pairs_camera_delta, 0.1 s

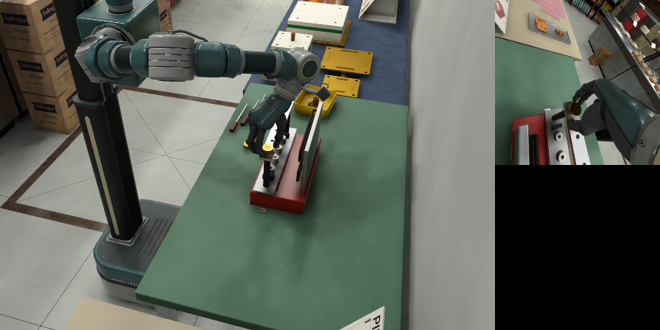R 52 -45 1171, -2 77 63, -80 37 -47, 38, tips 15 20 125, 24 73 126, 6 73 125, -10 40 66, -22 39 59. Base. Camera 918, 1 -76 -65

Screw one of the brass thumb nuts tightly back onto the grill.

position x=+1 y=-1 z=+0 rotation rx=+0.2 ry=-23.2 rz=-19.0 thumb thumb_x=+0 thumb_y=+0 thumb_z=+0 index index_x=+0 index_y=+0 index_z=+0 middle middle_x=+0 middle_y=+0 middle_z=+0 ring ring_x=+0 ring_y=+0 ring_z=-1 little little_x=+0 little_y=+0 little_z=-1 | base forward=+0 left=+0 turn_left=+0.0
